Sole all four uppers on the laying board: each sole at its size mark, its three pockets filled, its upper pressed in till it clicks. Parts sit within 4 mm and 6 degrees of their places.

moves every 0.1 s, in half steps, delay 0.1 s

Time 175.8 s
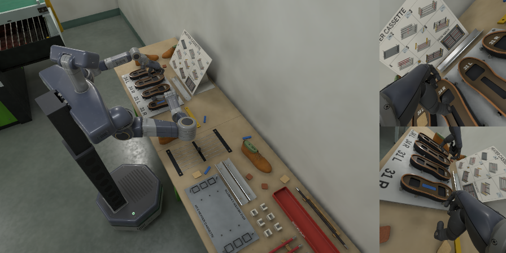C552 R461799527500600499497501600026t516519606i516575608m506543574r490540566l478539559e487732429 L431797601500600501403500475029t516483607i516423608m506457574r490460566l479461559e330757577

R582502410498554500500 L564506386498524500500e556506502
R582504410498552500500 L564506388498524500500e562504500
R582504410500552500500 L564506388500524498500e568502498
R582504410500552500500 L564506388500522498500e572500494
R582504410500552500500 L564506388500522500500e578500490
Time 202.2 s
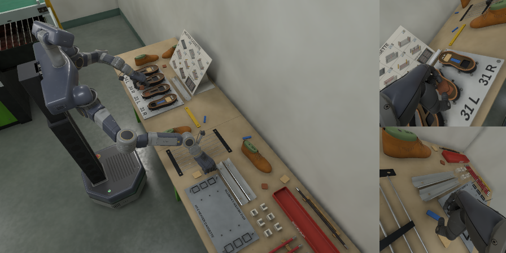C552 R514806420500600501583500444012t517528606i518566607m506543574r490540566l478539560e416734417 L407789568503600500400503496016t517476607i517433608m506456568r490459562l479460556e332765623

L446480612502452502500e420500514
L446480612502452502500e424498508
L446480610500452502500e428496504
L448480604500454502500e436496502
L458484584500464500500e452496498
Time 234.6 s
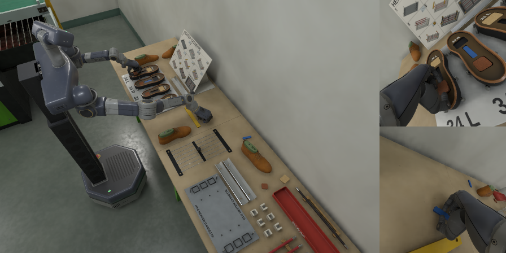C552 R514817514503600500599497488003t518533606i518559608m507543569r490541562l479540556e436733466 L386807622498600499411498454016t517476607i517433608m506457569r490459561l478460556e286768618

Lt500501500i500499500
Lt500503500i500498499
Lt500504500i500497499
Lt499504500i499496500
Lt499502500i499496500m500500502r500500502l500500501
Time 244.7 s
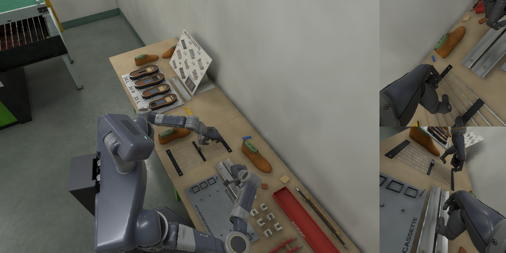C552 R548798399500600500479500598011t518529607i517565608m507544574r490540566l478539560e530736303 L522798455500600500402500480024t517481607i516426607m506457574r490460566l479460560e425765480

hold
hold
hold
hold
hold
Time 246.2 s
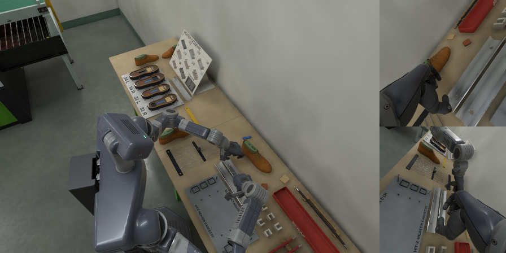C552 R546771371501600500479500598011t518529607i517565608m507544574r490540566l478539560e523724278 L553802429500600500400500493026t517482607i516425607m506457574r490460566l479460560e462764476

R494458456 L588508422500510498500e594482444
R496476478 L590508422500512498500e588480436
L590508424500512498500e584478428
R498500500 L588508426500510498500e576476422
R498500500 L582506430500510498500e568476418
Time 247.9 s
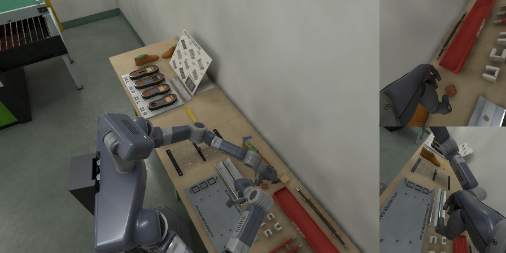C552 R545763363500600500479500598011t518529607i517565608m507544574r490540566l478539560e518720270 L591806396500600500400500509026t517482607i516425607m506457574r490460566l479460560e500754443

L498498500
hold
L498512500500500498500
L496536500500500496500
L496552500500502494500
L498552502
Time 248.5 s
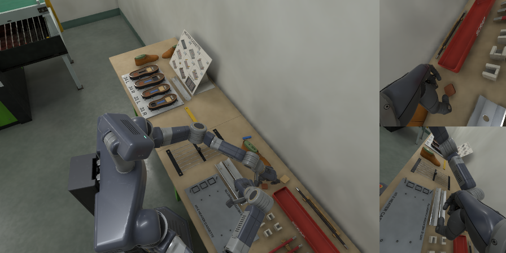C552 R545763363500600500479500598011t518529607i517565608m507544574r490540566l478539560e518720270 L591809396501600500400501509026t517482607i516425607m506457574r490460566l479460560e499756443

L498536502
L496516500
hold
hold
Lt500495500i500505500
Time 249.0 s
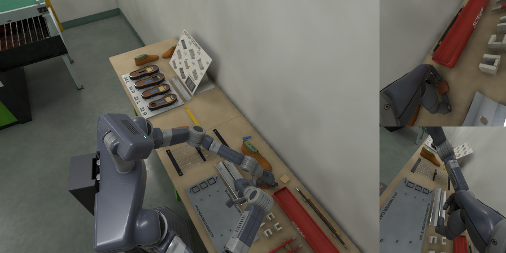C552 R545763363500600500479500598011t518529607i517565608m507544574r490540566l478539560e518720270 L591817396503600500401503510026t516481606i516425607m506457574r490460566l479460560e497760442

hold
Li501505500
Li501505500
Lt501499500i501505500
Lt501497500i500505500
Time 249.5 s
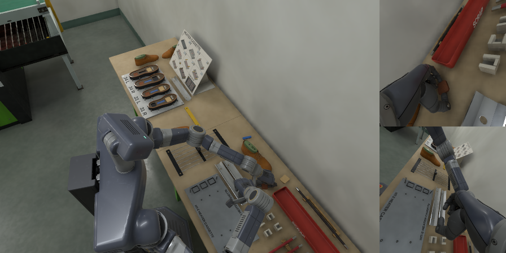C552 R545763363500600500479500598011t518529607i517565608m507544574r490540566l478539560e518720270 L591817396503600500401503510018t516477606i517432607m506457574r490460566l479460560e497760442

Lt501500500i500501500
Lt500499500m500500498r500500498l500500498
Lt500498500i500502499m500500497r500500497
Li500503499m500500497l500500497
Lm500500497r500500498
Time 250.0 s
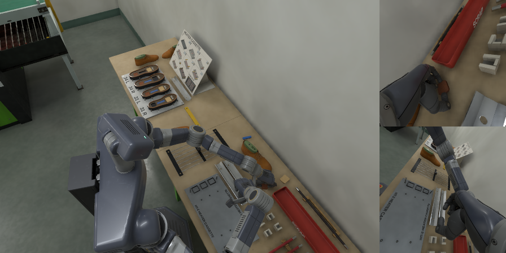C552 R545763363500600500479500598011t518529607i517565608m507544574r490540566l478539560e518720270 L591817396503600500401503510016t517476606i517433608m506457572r491460563l479460558e497760442

hold
Lm500500498r499499498l500500498
L498492502
L498478502
L498458500e510478506
L498440500
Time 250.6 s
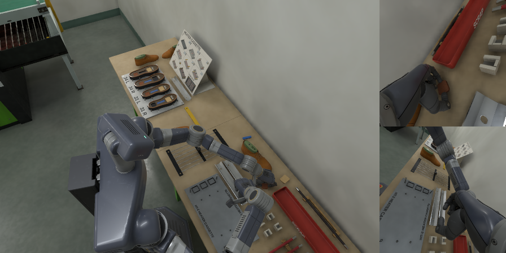C552 R545763363500600500479500598011t518529607i517565608m507544574r490540566l478539560e518720270 L591816396503600500401503510016t517476607i517433608m506457569r490459561l478460555e498759443

L498418500
L496398500
L496398500
L496418500e512460504
L498450500e510470500
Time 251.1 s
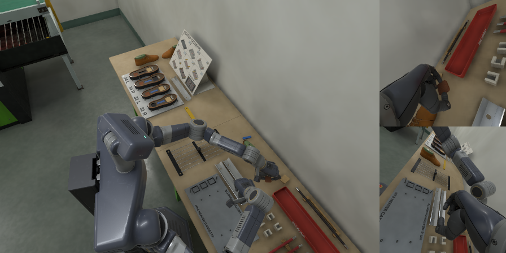C552 R545763363500600500479500598011t518529607i517565608m507544574r490540566l478539560e518720270 L591793396503600500401503510016t517476607i517433608m506457568r490459561l478460555e500750446

L498478500
hold
hold
hold
B500500503
B500498513
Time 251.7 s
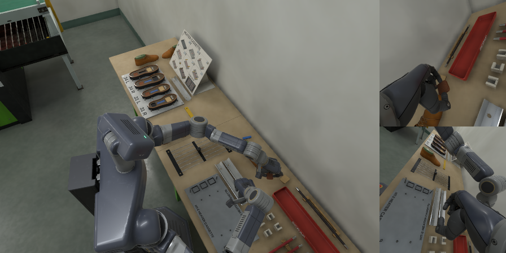C552 R545763363500600500479500598011t518529607i517565608m507544574r490540566l478539560e518720270 L591787396503600500401503510016t517476607i517433608m506457568r490459561l478460555e501746446

B501496528
B502494542
B502493553
B502491562
B503490569
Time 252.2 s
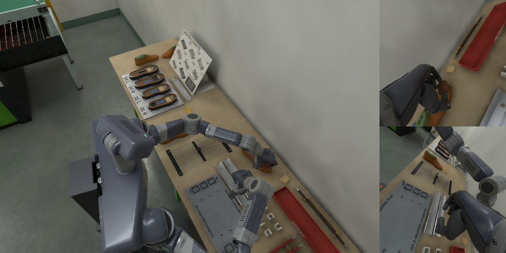C552 R545763375500600500467500595011t518529607i517565608m507544574r490540566l478539560e529720280 L587787413503600500400503498016t517476607i517433608m506457568r490459561l478460555e491746453

L496498500 B503490572
B503490572
B503490570
B503491565
B502493556
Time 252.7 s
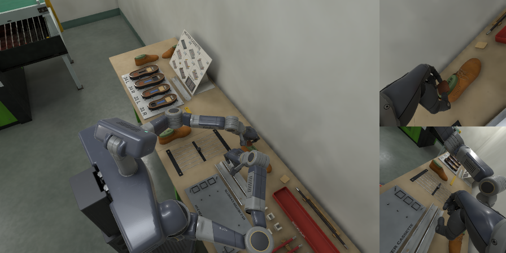C552 R540763401500600500443500582011t518529607i517565608m507544574r490540566l478539560e550720305 L570787450503600501404503471016t517476607i517433608m506457568r490459561l478460555e467746462

B502494545
B501496532
B501498518
hold
hold
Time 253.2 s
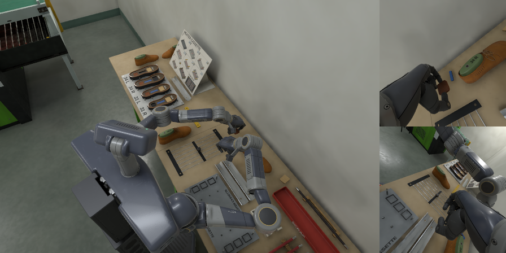C552 R534763416500600500432500573011t518529607i517565608m507544574r490540566l478539560e558720322 L556787468503600501410503457016t517476607i517433608m506457568r490459561l478460555e453746464

hold
hold
hold
R524512496500514500500t499493501i499507499 L472502514
R556528492500532500500t498486503i498514501 L442504532
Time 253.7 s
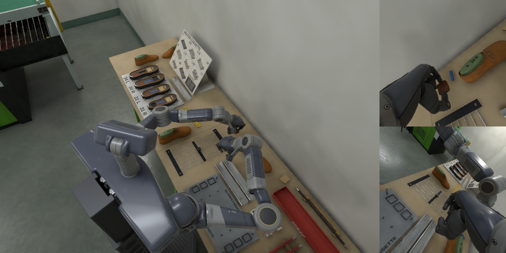C552 R534763416500600500432500573011t518529607i517565608m507544574r490540566l478539560e558720322 L557787468503600501410503457016t517476607i517433608m506457568r490459561l478460555e453746464

R582540488500546500500t498487502e496510460 L416508548
R600548486500556500500t499493500e494506458 L400508556
R610552486500562498500 L390510560498498502500e402522528
R610554486500562498500 L388510562e402518520
R610554484500562498500 L390510562e402518512
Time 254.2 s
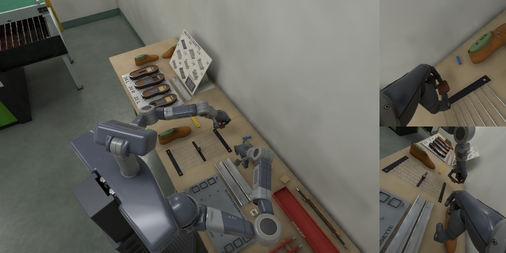C552 R557775413500600500470500595032t516515608i516579609m506544574r490540566l478539560e557722312 L534789481503600501410503456016t517476607i517433608m506457568r490459561l478460555e431753472

R612554484500562500500 L392512562500500502500e406518504
R612552486500562500500 L392510562e412516496
R610554486500562498500 L390510562498500502500e416514490
R610554486500562498500 L390510562e418514484
R612552486500562498500 L392510562500498502500e426510482
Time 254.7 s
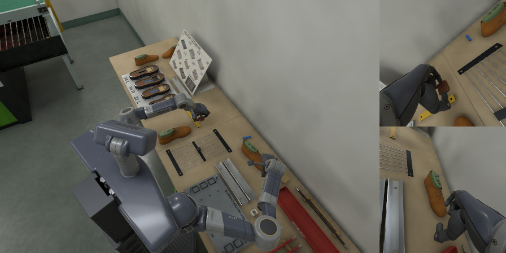C552 R588790409499600500527501596032t516515608i516579609m506544574r490540566l478539560e557723312 L505792498502600501410502456016t517476607i517433608m506457568r490459561l478460555e404758473

R610552488500562498500 L392510562e434508480
R604550488500558498500 L392512562500500502500e440506478
R584540490500548498500 L392512562498500502500
R560528494500534498500 L390510560
R530514498500518498500 L390510560500498502500
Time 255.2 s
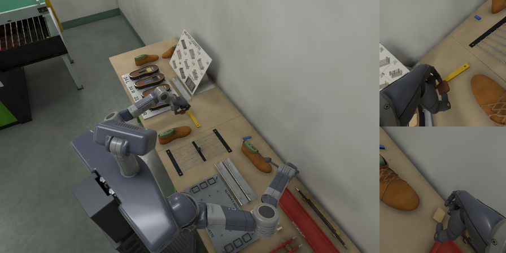C552 R617804405499600500573501568032t516515608i516579609m506544574r490540566l478539560e559726324 L475796515501600500411501455016t517476607i517433608m506457568r490459561l478460555e385760466

L392510562e468494486
L392512560500500502500e474488492
L392512560500500502500e482490496
R498498498 L394514560e490490500
L400516558500498502500e496486506
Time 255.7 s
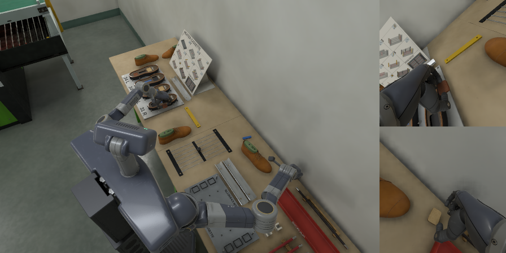C552 R621806405500600500578500562032t516515608i516579609m506544574r490540566l478539560e559728327 L445799532500600499411499455016t517476607i517433608m506457568r490459561l478460555e376760462

L422518542
L448520526
L476512512
hold
L500498498
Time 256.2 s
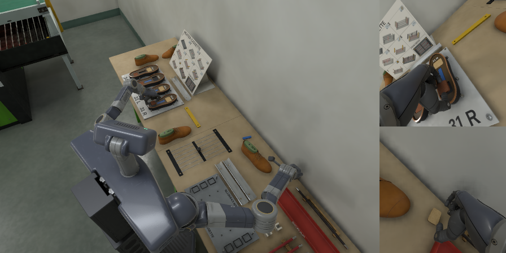C552 R621805405500600500578500563032t516515608i516579609m506544574r490540566l478539560e559728327 L427804543499600499411499454016t517476607i517433608m506457568r490459561l478460555e376758462

hold
R498504500
R496526504502500498500 L500504498500502500500
R494548508504502496500 L502510498
R496554504502502496500 L504512498500502500500
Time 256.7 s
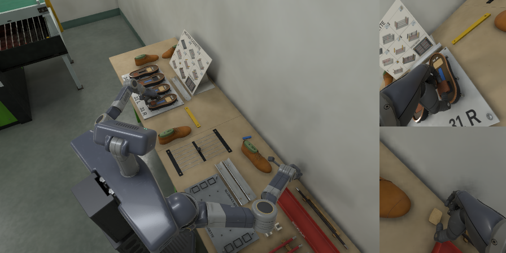C552 R621808406500600500578499563032t516515608i516579609m506544574r490540566l478539560e559729327 L427804543499600499411499454016t517476607i517433608m506457568r490459561l478460555e376758462

R498546502 L502512498
R498528500 L500506496500502500500
R498508498
Rt500499501
Rt501503499i501496498
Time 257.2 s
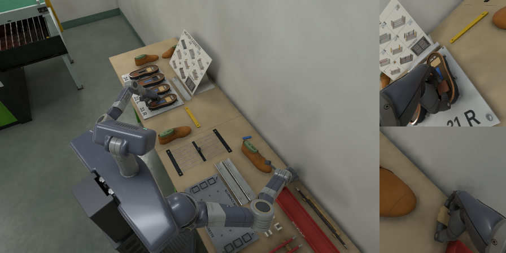C552 R620817407502600501579497562031t516516607i516579609m506544574r490540566l478539560e558735330 L427807543499600499410498456016t517476607i517433608m506457568r490459561l478460555e377759462

Rt501504499
Ri501496499
Rt500501500i500499500
Rt500502500i500498500m500500499r500500499l501501498
Rm500500497r500500497
Rl501500497
Rt500502500i500497500m500500497r500500497l500500498
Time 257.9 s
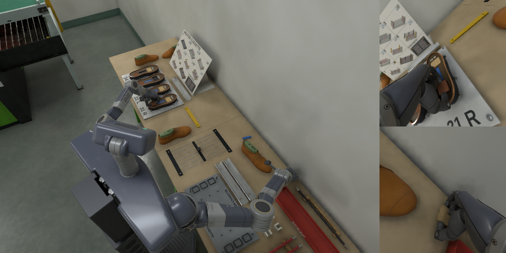C552 R620817407502600501579498562027t516518606i516576608m506544572r490540564l479540558e558735330 L428807543499600499410498456016t517476607i517433608m506457568r490459561l478460555e377759462

hold
hold
Ri500498499m500500498r500501499l500501499
hold
L502498496
hold
L502498498
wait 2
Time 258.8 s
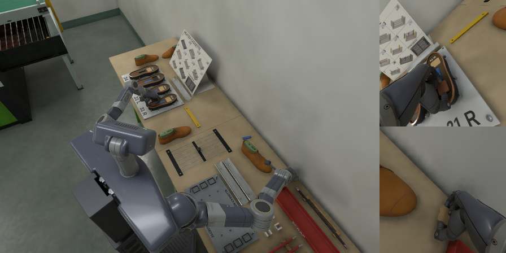C552 R620817407502600501578498562027t516518606i516576607m507544568r490541561l478541555e558735330 L428807543499600499410498456016t517476607i517433608m506457568r490459561l478460555e377759462

hold
L500498498500498500500
hold
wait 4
Li500502500
Lt499500500i500501500
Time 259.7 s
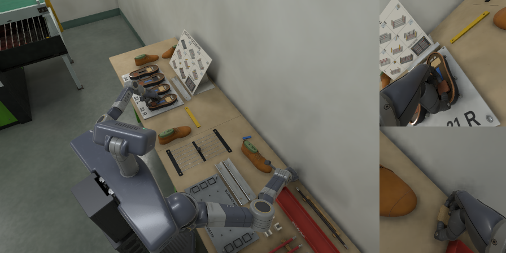C552 R620817407502600501578498562027t516518606i516576607m507544568r490541561l478541555e558735330 L428807543499600499411498455016t517476607i517433608m506457568r490459561l478460555e377760462

Lt500502500i500499500
Lt500503500i500497499
Lt500504500i500496499
Lt499504500i499495500
Lt500501500m500500503r500500502l500500502
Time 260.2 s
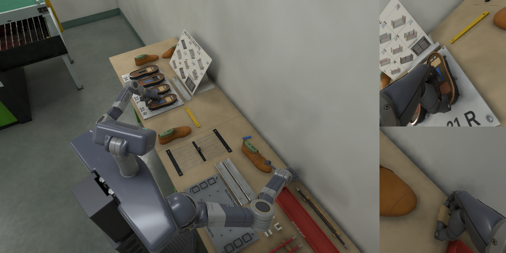C552 R620817407502600501578498562027t516518606i516576607m507544568r490541561l478541555e558735330 L428807543499600499411498455022t516480607i517429607m506457568r490459561l478460555e377760462

Lm500500504r500501503
R500496498 L500490498m500500504
R500484498 L500474498m500500503r500500502l500500502
R498468494 L500462498502500500500r500500502
R494456488e502466484 L498456496502500498500r500500502l501500502
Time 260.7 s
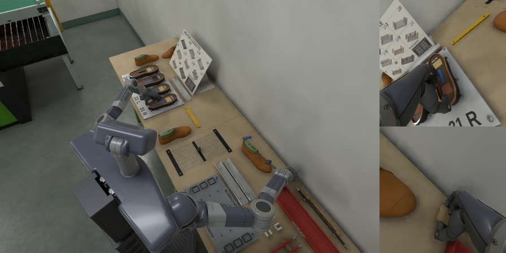C552 R620815407502600501578498562027t516518607i516576607m507544568r490541561l478541555e558734330 L428804543499600499411498455024t516480607i516426608m506457573r490460564l478460558e377759463

R484446478502498498500e502456468 L496464496
R474438462502496500500e498450448 L498482498r500500501
R472442456500494500500e494452444
R476454462
R482472476500498502500
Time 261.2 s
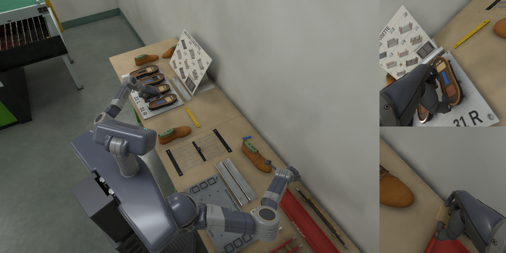C552 R615801399503600502577496564027t516518607i516576607m507544568r490541561l478541555e558722319 L428798543500600500411499455024t516480607i516426608m506457574r490460566l479460559e375756463

R492488490
Ll500501501
R500500498
hold
B500500497
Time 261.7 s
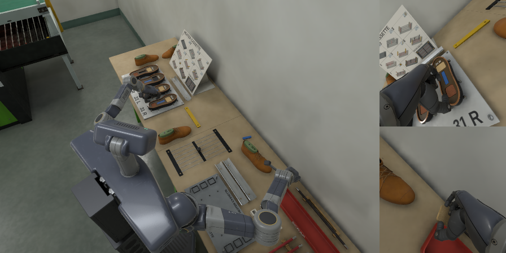C552 R614799397502600502576497565027t516518607i516576607m507544568r490541561l478541555e557719315 L428798543499600500411499455024t516480607i516426608m506457574r490460566l478461560e375757463

B500500490
B500500479
L500498496502500500500 B500501467
B500501456
B500501447
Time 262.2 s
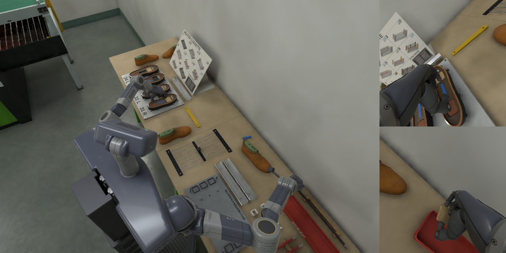C552 R616798383502600501581497559027t516518607i516576607m507544568r490541561l478541555e555719307 L442798543500600500408500462024t516480607i516426608m506457574r490460566l478461560e382757466

B500501439
B500501433
B500501428
B501501424
B501501422
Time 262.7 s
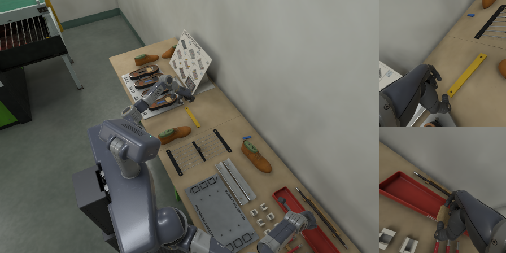C552 R618798337503600501593497537027t516518607i516576607m507544568r490541561l478541555e540719280 L489798535500600500401500486024t516480607i516426608m506457574r490460566l478461560e409757475

B500501423
B500501425
B500501428
B500501433
Rt501503499r500500499 B500500440
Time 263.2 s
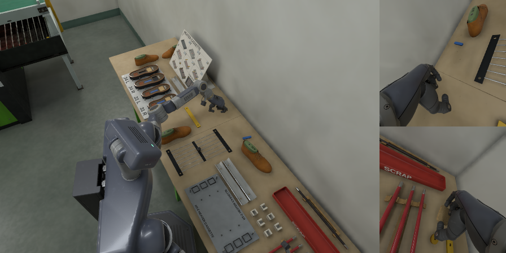C552 R606798286503600500600497509027t516518607i516576607m507544568r490541561l478541555e515719253 L538798512500600501401500515024t516480607i516426608m506457574r490460566l478461560e446757478

B500500448
B500501458
L498498500 B500501468
B500500479
B500500491
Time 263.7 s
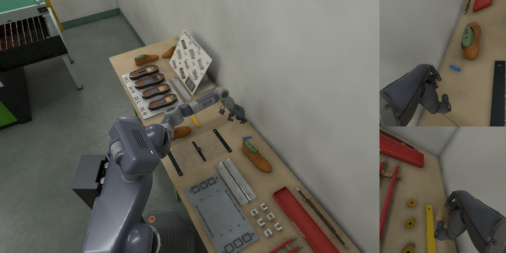C552 R592799258503600500600497492026t517519606i516576607m507544568r490541560l478541555e495719240 L563798493500600501405500531024t516480607i516426608m506457574r490460566l478461560e468757473

hold
R498498500
hold
hold
R498476498 L500488494500486500500t500497500i500503500
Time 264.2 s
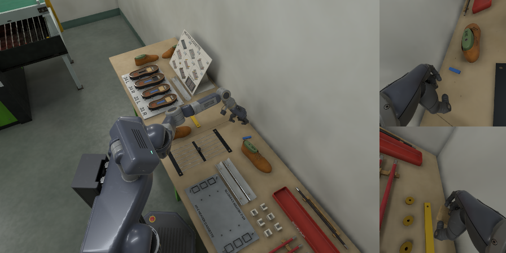C552 R592798258503600500600497492026t517519606i516576607m507544568r490541560l478541555e493719239 L564798492500600501405500532024t516480607i516426608m506457574r490460566l478461560e470757473

R498452500 L504482490500470500500t501494500i501505500
R496444500 L508486488500454500500i501505500
R496452498 L510492486500442500500i500504500
R498472500 L512496482500438498500i500503500
Re504492504 L514500482500436498500t500499500e500502500
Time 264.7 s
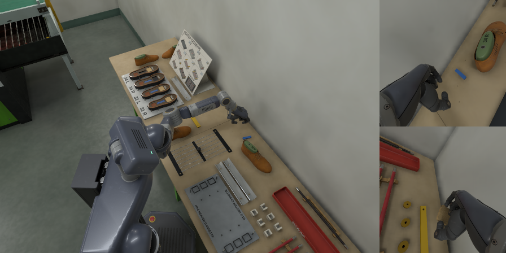C552 R592787257503600500600497491026t517519606i516576607m507544568r490541560l478541555e491715239 L566796489499600501400499494015t517474607i517432608m506457574r490460566l478461560e466758473

L514502482500436500500t499502499e512498498
L514500484500436500500t500500499i501503499m500500498r500500498l501499498e526500494
L512502484500436498500i500501500m499500500r500500499l501500500e538504490
L512502482500436498500t500498499i500502499m500500499r500500498l500500498e546502488
L512502482500436500500t500499500i499498500m500500501r500500501l500500501e556498486
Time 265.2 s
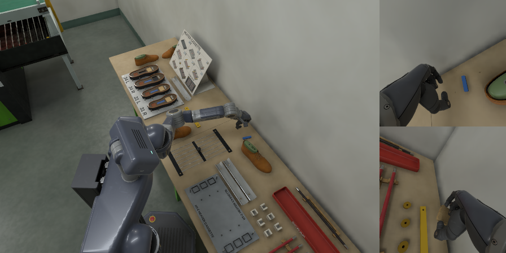C552 R592787258503600500600497491026t517519606i516576607m507544568r490541560l478541555e492713239 L570797485500600500421500439013t517474606i518435607m506457573r490460565l479461559e470759472

L512504484500436500500t500499501e562496482
L514504484500436500500e568494476
L514504484500436498500e572492470
L512506484500436498500e572490466
L512508484500436500500
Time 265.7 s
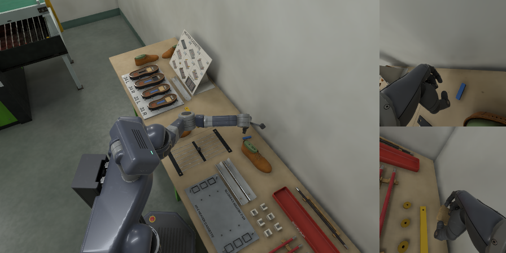C552 R592787257503600500600497491026t517519606i516576607m507544568r490541560l478541555e491713239 L574798480500600500470500405012t517472607i517433607m506457574r490460566l479461560e486758466

L512512484500436500500
R498498500t499501500 L510518484500440500500
L506526488500456500500
L504532492500472500500
L500524498
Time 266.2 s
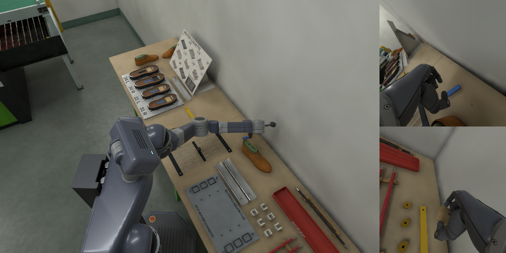C552 R592787257503600500600497491026t516519606i516576607m507544568r490541560l478541555e491713239 L577803477500600500520500402012t517472607i517433607m506457574r490460566l479461560e503757455

hold
hold
hold
L492524498502500500500
L486548496504498500500
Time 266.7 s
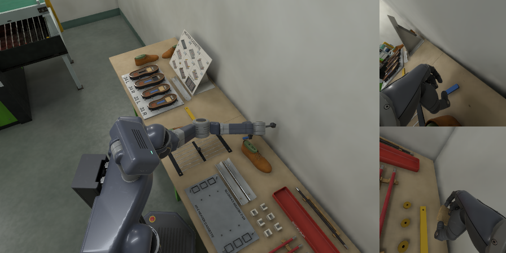C552 R592787257503600500600497491026t516519606i516576607m507544568r490541560l478541555e491713239 L578806476500600500523500403012t517472607i517433607m506457574r490460566l479461560e505757453

L486556498e494520492
L492546500502500500500e500512492
L496526500
L498506498
hold
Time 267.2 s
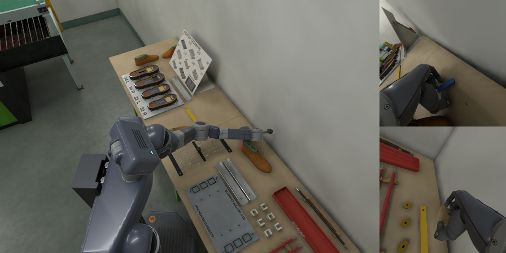C552 R592787257503600500600497491026t516519606i516576607m507544568r490541560l478541555e491713239 L576817476499600502524503403012t517472606i517433607m506457574r490460566l479461560e503762451

Lt500496500i500504500
R498498500 L498500500t500495500
Li500505500
Li500505500
hold
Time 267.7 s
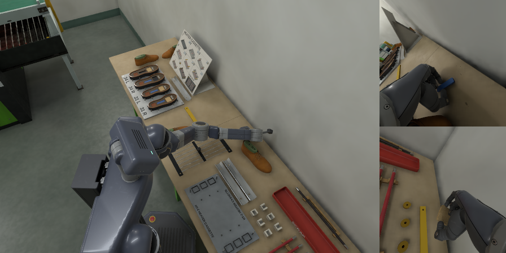C552 R592787257503600500600497491026t516519606i516576607m507544568r490541560l478541555e491713239 L576817476500600502524502403005t517468606i518438608m506457574r490460566l479461560e503762451

Lt500499500i500505500
Li500500501
Lt500500499i500501499r500500499l500500499
Lm500500497r500500497l500500498
Lt501498499i501503499l501500497
